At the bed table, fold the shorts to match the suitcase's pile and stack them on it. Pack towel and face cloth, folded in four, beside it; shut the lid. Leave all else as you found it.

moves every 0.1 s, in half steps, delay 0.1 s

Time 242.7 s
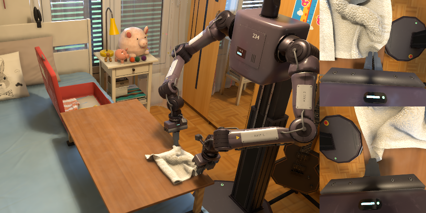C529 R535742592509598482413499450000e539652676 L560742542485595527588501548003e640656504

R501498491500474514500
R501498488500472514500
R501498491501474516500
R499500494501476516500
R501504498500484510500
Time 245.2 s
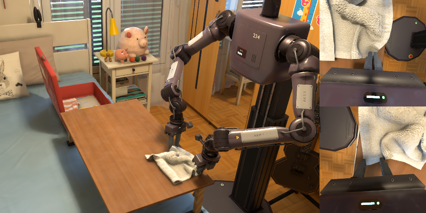C529 R532742586499599484432488428038e537652669 L560743542485595527588501548003e640656504

R502510497503492502497
R503512495507486505500
R502512494507484505500
R502512494508484503500
R502512497509490501500
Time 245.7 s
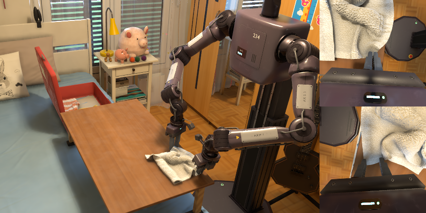C529 R533743585498599490440490421035e536652665 L560743542485595527588501548003e640656504

R501512498508496499500
R502512501510500497500
R502512501511502498500
hold
hold
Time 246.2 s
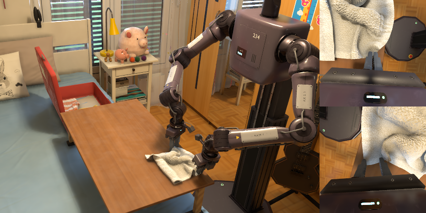C529 R533743584500600500442499418035e535653657 L560743542485595527588501548003e640656504

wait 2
R502508501
R502508501500500500495
R502506501
R500506503500502500495
hold
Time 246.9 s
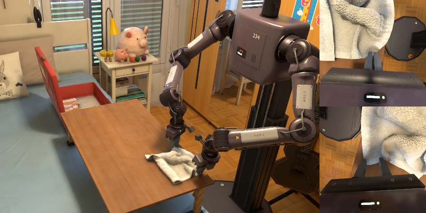C529 R533743584499600499443499418033e535653656 L560743542485595527588500548003e640656504

hold
hold
R502506504500500500494
hold
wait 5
R502508504
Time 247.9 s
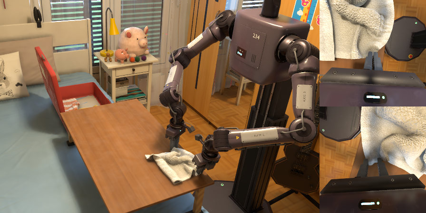C529 R533743584499600499442499418025e535653657 L560743542485595527588500548003e640656504

R502508504501500498494
R502506504
hold
hold
R502508504500502500495
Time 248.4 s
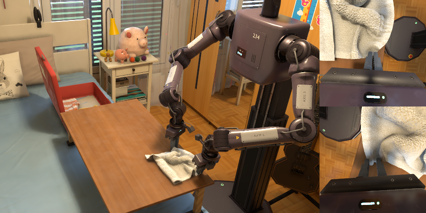C529 R533743584500600499443499418019e535653657 L560743542485595527588500548003e640656504

hold
hold
hold
R502508504502500501495
hold
R502506504
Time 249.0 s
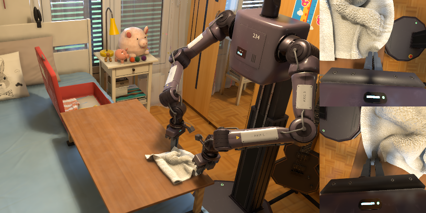C529 R533743584499600499442499418011e535653657 L560743542485595527588501548003e640656504

hold
R502506504501500498496
hold
R502508504
hold
R504506505
hold
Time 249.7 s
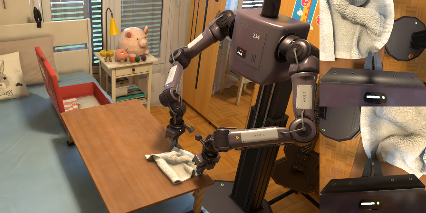C529 R533743584499600499443499418006e535653656 L560743542485595527588500548003e640656504

hold
hold
hold
hold
hold
hold
hold
hold
R502508504
hold
hold
R504506505
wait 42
R503480507497510500500 L503480500498500503500
R503454510492520501500 L501456498495500507500
R499438509489520505500 L498442499493500510500
R497436508487518508500 L498438496491498513500
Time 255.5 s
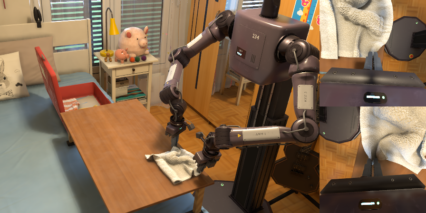C529 R533738585499600496437496423005e535653660 L560738541483595526588503548003e642655503

R494436505486516510500 L495436494490498515500
R494438505485514511500 L492436494490500515500
R492438504486514512500 L489438492488500514500
R492438504486514512500 L489438492487500515500
R490438503486512512500e490478525 L489436495488500516500
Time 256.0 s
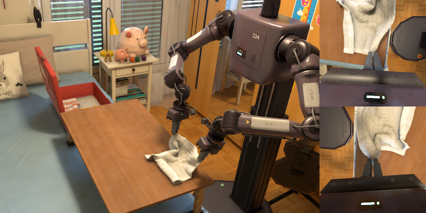C529 R531721586488598484427480434005e534649671 L558721540470594516586519548003e648650498

R492436501485512511500e481466523 L489434495490500515500
R492436501485514511500e479462519 L490436493488500514500
R493436503486512512500e476458513 L492436494487498515500
R494436501488508514500e473452508 L493436495490498515500
R494436501489506512500e470448504 L493436495491500513500
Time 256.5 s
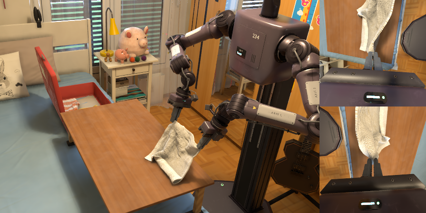C529 R528704587474593474423463447005e529640678 L555703538457590505582536545003e650645495

R494436501489504512500e473446503 L495436497491500513500
R494436501489502512500e476444500 L495436497491498513500
R494434498489502512500e476444495 L494434498488498514500
R494436498489502512500e479444495 L494436498488498514500
R496436499489502512500e482444494 L494434498491498513500e474474484
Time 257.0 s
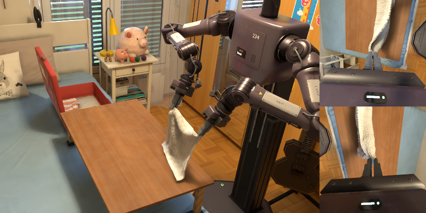C529 R526686586462586465427449455005e522624678 L553686536446584497576550542003e648641492

R496434499489504512500e483442493 L496434499491498513500e469456475
R494434498489504512500e485440490 L497434498489498512500e462452473
R497438498489502512500e488442489 L498440499489500512500e466454479
R498462499e493464493 L499462502494500508500e479470488
Re498488499
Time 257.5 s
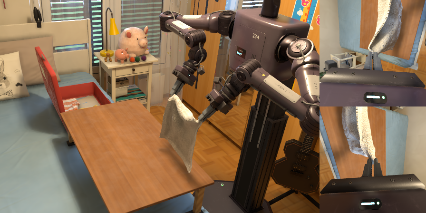C529 R524669586452577458432437463005e518608676 L551668536436576489568563537003e640631487

hold
R502498501
hold
hold
hold
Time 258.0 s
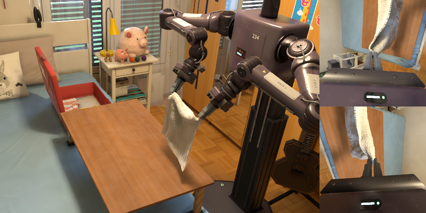C529 R524667586452576457432436463005e518607676 L551667536435575488567564537003e639630486

hold
hold
hold
hold
hold
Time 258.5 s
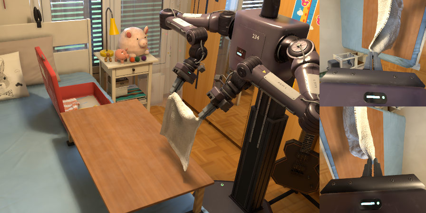C529 R524667586451576457432436463005e518607676 L551667536435575488567564537003e639630486

hold
hold
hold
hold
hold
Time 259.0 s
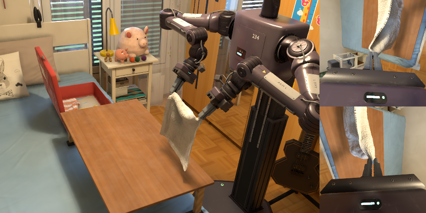C529 R524667586451576457432436463005e518607676 L551667536435575488567564537003e639630486

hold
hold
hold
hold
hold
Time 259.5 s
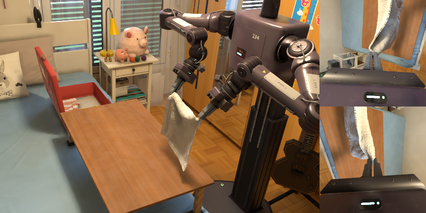C529 R524667586452576457432436463005e518607676 L551667536435575488567564537003e639630486

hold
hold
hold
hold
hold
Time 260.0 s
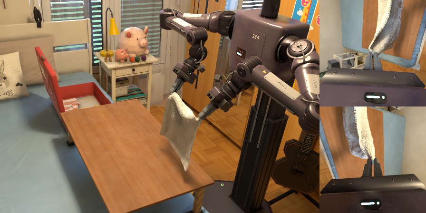C529 R524667586451576457432436463005e518607676 L551667536435575488567564537003e639630486

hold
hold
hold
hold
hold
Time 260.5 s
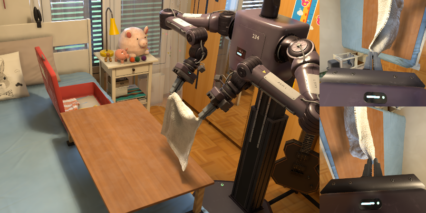C529 R524667586451576457432436463005e518607676 L551667536435575488567564537003e639630486

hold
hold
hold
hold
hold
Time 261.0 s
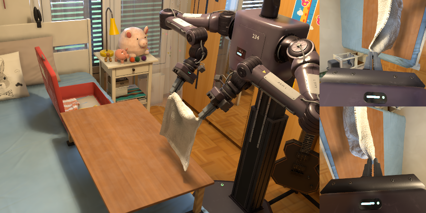C529 R524667586452576457432436463005e518607676 L551667536435575488567564537003e639630486

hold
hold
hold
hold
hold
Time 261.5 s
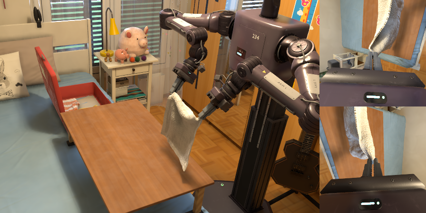C529 R524667586451576457432436463005e518607676 L551667536435575488567564537003e639630486

R509510509501502498500e500494503 L510508503501500498500e508492499
R514522515503502495500e501490506 L521516505502500494500e511490495
R517526517503500495500e503496510 L525518506503500492500e513488495
R517526517503500495500 L523520506505500493500e515488496
R517526517503500492500 L523520506505500493500e515490496
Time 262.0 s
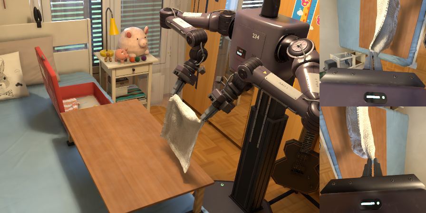C529 R526671588453578459431439462005e518605677 L554670536438578489570561538003e641628485

R516526516503500492500 L523520506505500493500e513490495
R516526516505500493500 L521518505503500492500e511490495
R516524516505500493500 L521518505502500494500e512490494
R510514510 L515512503502500497500
hold
